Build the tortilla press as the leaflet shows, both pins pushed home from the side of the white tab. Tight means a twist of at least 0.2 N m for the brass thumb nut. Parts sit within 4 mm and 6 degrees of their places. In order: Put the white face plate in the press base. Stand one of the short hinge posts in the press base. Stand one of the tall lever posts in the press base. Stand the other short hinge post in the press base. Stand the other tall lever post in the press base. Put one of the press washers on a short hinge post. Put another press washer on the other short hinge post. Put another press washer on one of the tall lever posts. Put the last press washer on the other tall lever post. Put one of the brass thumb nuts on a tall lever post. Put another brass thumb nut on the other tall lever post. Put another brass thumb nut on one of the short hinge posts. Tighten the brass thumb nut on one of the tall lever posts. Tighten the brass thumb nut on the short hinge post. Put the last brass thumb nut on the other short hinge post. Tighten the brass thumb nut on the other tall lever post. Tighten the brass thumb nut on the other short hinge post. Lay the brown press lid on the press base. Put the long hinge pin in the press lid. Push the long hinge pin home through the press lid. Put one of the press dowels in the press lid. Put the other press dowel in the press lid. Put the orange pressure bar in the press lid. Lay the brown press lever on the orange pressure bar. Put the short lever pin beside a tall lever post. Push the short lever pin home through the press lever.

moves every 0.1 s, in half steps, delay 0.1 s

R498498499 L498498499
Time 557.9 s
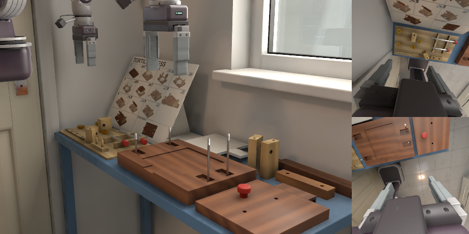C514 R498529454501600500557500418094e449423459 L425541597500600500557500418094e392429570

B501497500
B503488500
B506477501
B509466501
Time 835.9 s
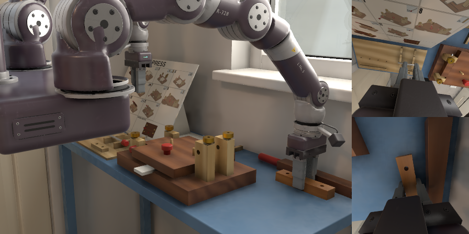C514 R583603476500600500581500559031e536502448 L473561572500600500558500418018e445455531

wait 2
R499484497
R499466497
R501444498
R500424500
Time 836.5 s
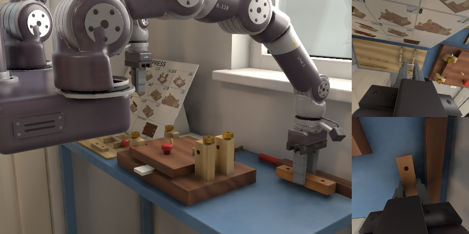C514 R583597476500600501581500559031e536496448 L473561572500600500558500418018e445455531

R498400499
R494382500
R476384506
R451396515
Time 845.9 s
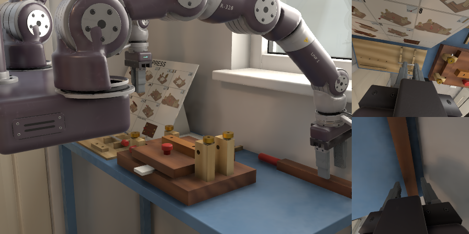C514 R600594476516598512582480554054e539500444 L473561572500600500558500418018e445455531

R500536506501500498500
R501534503500500500496
R493520495497500503500
R482506486493500508490
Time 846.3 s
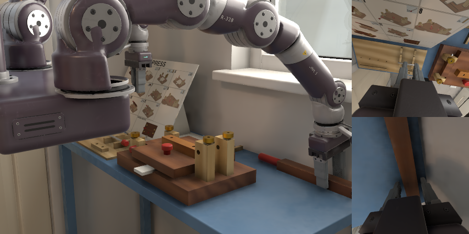C514 R600602477516598511582480553050e539508444 L473561572500600500558500418018e445455531

R469500480490500515500
R461504474488500521496
R466504476489500517500
R475502482491500512500
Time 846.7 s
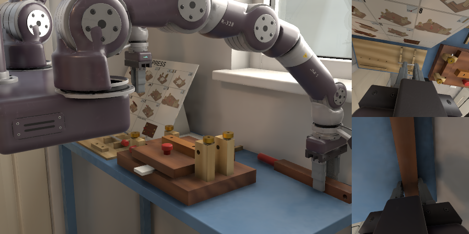C514 R594603472505600504584494554039e539508444 L473561572500600500558500418018e445455531

R485500490495500507500
hold
hold
hold
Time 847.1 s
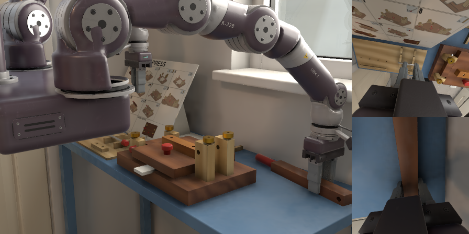C514 R591604471501600501584499554040e539508445 L473561572500600500558500418018e445455531

R499498497500500500490
R499498497500500500490
R498498499500498500490
R498498499500498500490
R498498499500500500490
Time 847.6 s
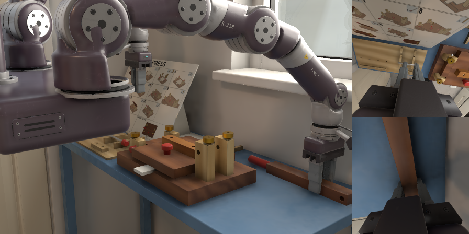C514 R592604471500600501584499555036e539508444 L473561572500600500558500418018e445455531

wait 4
R497492497
R495484496
R493472495
R491464495
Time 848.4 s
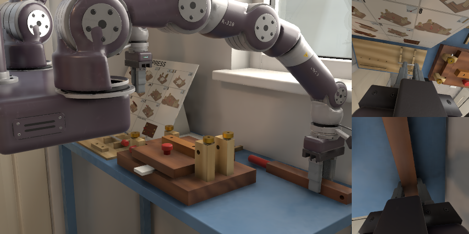C514 R591602470501600500584499554036e539505444 L473561572500600500558500418018e445455531

R491468495
R493476495
R496486499
hold
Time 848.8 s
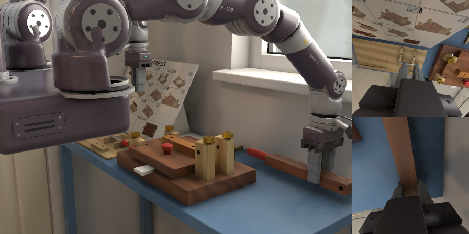C514 R590596470501600500584499554036e539499444 L473561572500600500558500418018e445455531

hold
hold
R489488502
R478478507
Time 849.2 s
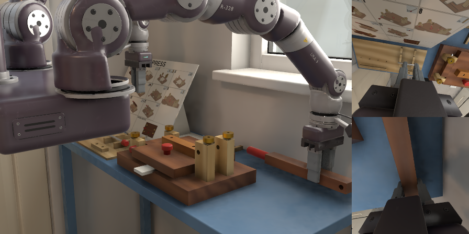C514 R590596470500600500584500554036e538498444 L473561572500600500558500418018e445455531

R467464513
R453452521
R438440528501498503500
R426432536
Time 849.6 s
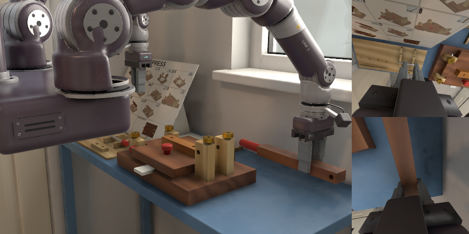C514 R581588474501600501584499555036e533485447 L473561572500600500558500418018e445455531

R418438546499498502500
R413450552499498502500
R414466561
R416478568501498503500
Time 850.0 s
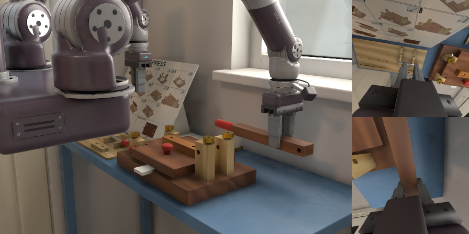C514 R564576484502600500583499556036e521472453 L473561572500600500558500418018e445455532

R414486572
R413490571501498503500
R414490572
R413492569502498501500
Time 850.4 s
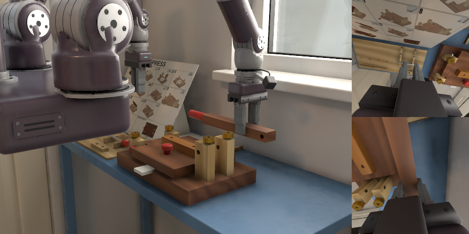C514 R545574500501600500582499557036e510469462 L473561572500600500558500418018e445455531

R410494551
R405496525501498503500
R407498492
R416500463
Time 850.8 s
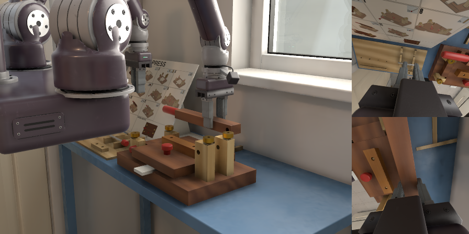C514 R525573509501600501582499558036e499466466 L473561572500600500558500418018e445455532

R429504451
R443510452
R464514465
R481516478
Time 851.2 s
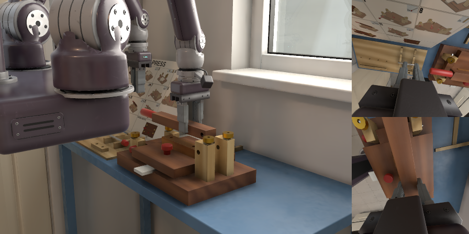C514 R511575500501600501582499558036e494461463 L473561572500600500558500418018e445455532

R492510488
R498502495502500501500
hold
hold
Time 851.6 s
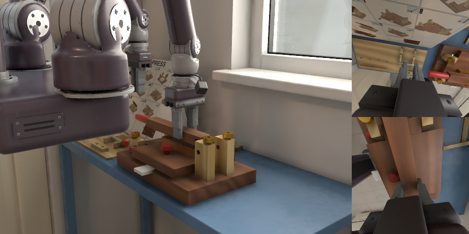C514 R509578498500600501582499558036e493462464 L473561572500600500558500418018e445455532

hold
R503500497500500500500
R506504496
R505506493501502498500
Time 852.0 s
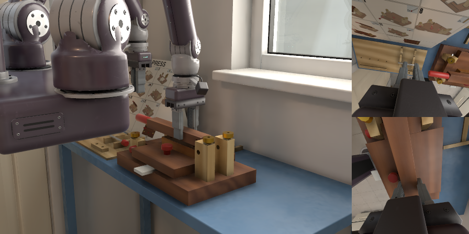C514 R510578498500600500582500558036e494463464 L473561572500600500558500418018e445455532

R504504491
R504502489500500500500
R506502490
R506500490
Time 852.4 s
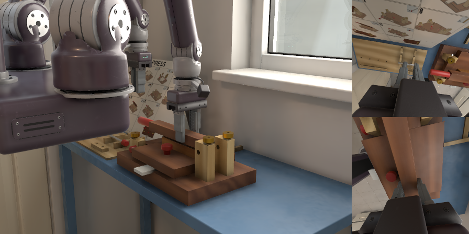C514 R511580496501600500582499557036e495463464 L473561572500600500558500418018e445455532

R506498490
R504498489
R504498489
R504498489
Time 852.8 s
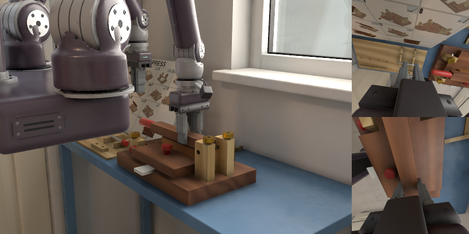C514 R512580495501600500582499557036e496463463 L473561572500600500558500418018e445455532

R505498487
R507496488
R506496490
R506498490
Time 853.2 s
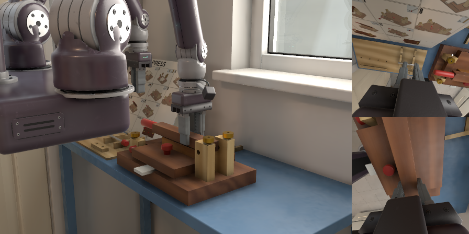C514 R514580492501600500582499557036e497463462 L473561572500600500558500418018e445455532

R506498490
R503500493
R500506496
R499506497
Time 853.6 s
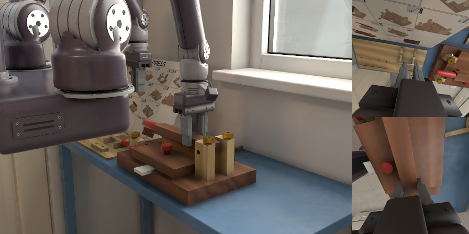C514 R515581491501600500582499557036e498463461 L473561572500600500558500418018e445455532

hold
R499498497500500500500
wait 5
R499498497501500498510 L494506493500486500500
R499496497499498497508 L489516489500470500503
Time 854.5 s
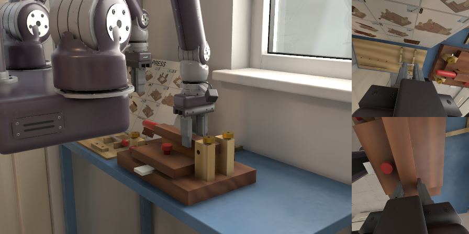C514 R515581491501600501582499557036e498463461 L473561572500600500559500419018e445455532

R499484497 L480528484500446500500
R501470498500500500500 L474542479500426500500
R501456498 L467552474503408499500
R501442496500502500500 L464558471502396501504
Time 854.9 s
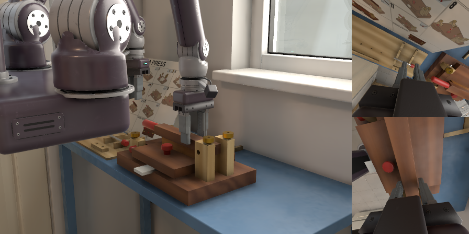C514 R515577491502600500582499558044e496459459 L468570569500600500589500455021e445458533

R506432483500510500500 L464558471500394500500
R516430465499522502500 L462558470501394498500
R534450429499546502500 L467558474503406499500
R550476397500568500500 L473556477502420501500
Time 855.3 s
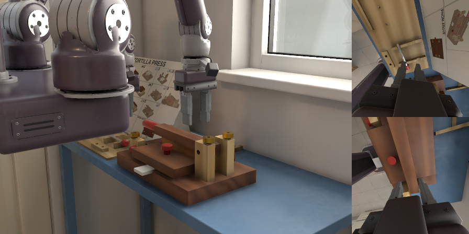C514 R518562486501600501589499546044e495449449 L460583563500600500595500533025e444465537

R558494383500576500500 L484544485502452501500
R559498381498578499500 L494532493500482500500
R558498383497578501500 L499516497
R558498383498578499500
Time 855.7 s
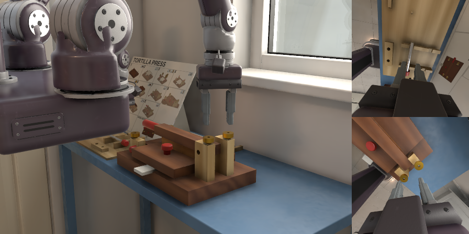C514 R531561461501600501600499491044e502445435 L457593561500600499580501560025e445471540

R557500380498578499500
R555500384498576499500
R551498395496570499500
R542498413496558499500
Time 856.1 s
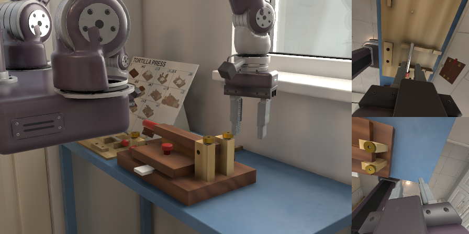C514 R544561436500600501579501438044e509445422 L457593560500600500580500559025e445471539

R531500437498542499500
R518500460498526499500
R508500479496514499500
hold
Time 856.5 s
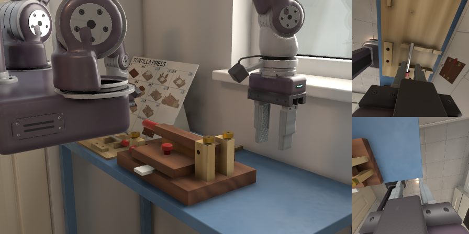C514 R550561424500600501558500419044e511446417 L458593560500600500580500559025e445471539

R499498497
hold
L498502499
L495514496
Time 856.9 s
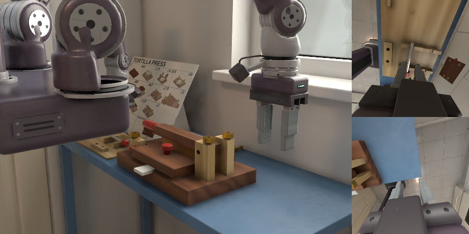C514 R550561424501600499558499418044e511446417 L458593561500600500580500559025e445471540

L491528495503500499500
L493534495
L495534496
L498518499
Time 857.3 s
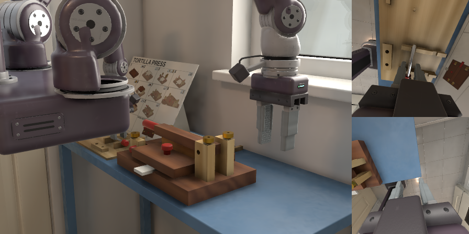C514 R550561424501600499558499418044e511446417 L456599560500600501580500559025e446477542

L498504499
hold
L499498497500500500475
hold
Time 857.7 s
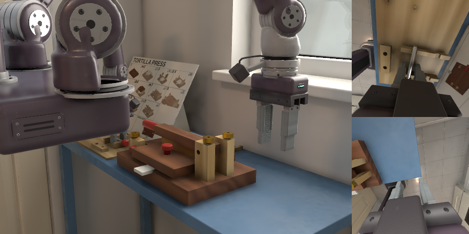C514 R550561424501600499558499418044e511446417 L456601560500600501580499559025e446477542

hold
hold
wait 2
L498486499
L498470499
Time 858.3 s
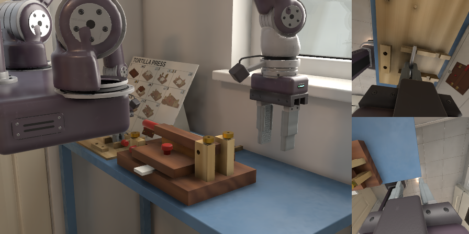C514 R550561424501600499558499418044e511446417 L456601560500600501580500559009e446477542

L500452500
L501436498500502500500
L503418486500506500500
L512410470500512500500
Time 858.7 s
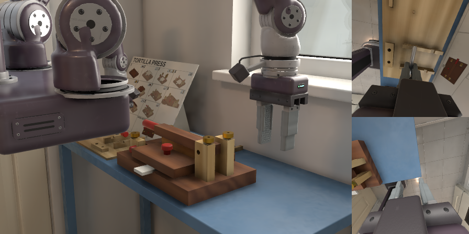C514 R550561424501600499558499418044e511446417 L457589559500600501581499558009e443465536

L526434437499528502500
L541468404497544501500
L549488388497552501500
L549496384497552501500
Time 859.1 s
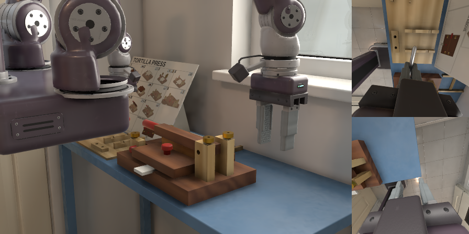C514 R550561424501600499558499418044e511446417 L464578544500600502593499537009e448455522

L549500384498552499500
L547500383496552499500
L548500381496554499500
L550500382496554499500
